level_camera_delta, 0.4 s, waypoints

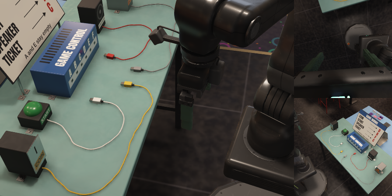R 73 585 562, 0 100 0, 40 0 92, 110. Base. Camera 966, -4 71 70, 100 5 0

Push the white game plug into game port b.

R500500501500500500500 B562409500
